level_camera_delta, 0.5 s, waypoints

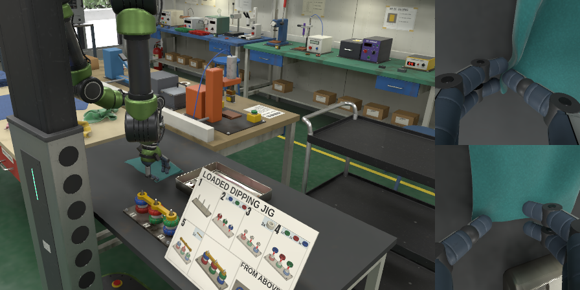R -223 787 1465, 27 91 30, 60 -41 69, 31, tips 0 -25 145, 12 23 147, -12 23 147. L -296 786 1686, 10 99 12, -61 15 -78, 0, tips 0 4 144, 12 -8 147, -12 -13 145. Base. Camera 814, 1 41 91, 100 -2 0

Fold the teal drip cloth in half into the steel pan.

R492501495500500500505t500496501i500499500m500500500 L500499498t500496498i500507497m500501499 B500500500
